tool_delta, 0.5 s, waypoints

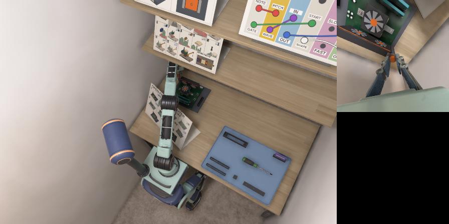R -256 1677 1085, -5 98 18, -97 -1 -22, 20. Base. Camera 1800, -18 89 42, 98 19 0

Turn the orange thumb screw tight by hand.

R499499502500500476512
